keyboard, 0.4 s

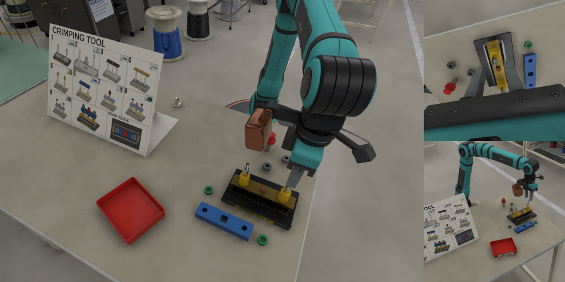R 190 420 302, 0 100 0, -43 0 -90, 35. Base. Camera 564, 2 73 69, 100 -3 0

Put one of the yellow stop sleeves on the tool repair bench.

> f48 s1
